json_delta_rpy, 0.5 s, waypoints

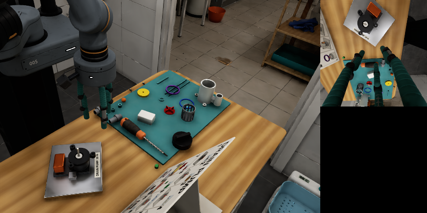R 409 20 134, 0 -1 -100, -77 -64 1, 60. Base. Camera 883 -309 672, -47 60 -65, 74 67 8

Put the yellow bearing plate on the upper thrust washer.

{"arm": {"position": {"x": -61.2, "y": 181.8, "z": -36.1}, "rotation": {"roll": 0.7, "pitch": 0.0, "yaw": 0.0}}, "base": {"forward": 0.0, "left": -0.2, "turn_left": 0.0}}
